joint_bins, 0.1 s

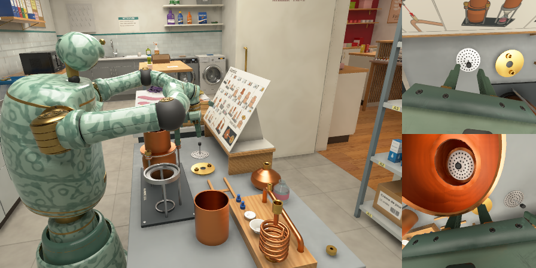R joints 109 11 -89 97 132 -111 -52, 464 13 171, 0 0 -100, 11 99 0, 33. L joints 114 37 -108 92 117 -85 63, 592 195 120, 15 -4 -99, -26 -96 0, 40. Torso joints 222. Base. Camera 355 -977 582, 19 91 -36, 98 -22 -3

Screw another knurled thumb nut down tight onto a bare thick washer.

121 128 136 129 128 117 89 76 128 128 128 128 128 128 128 93 128 128 128 128
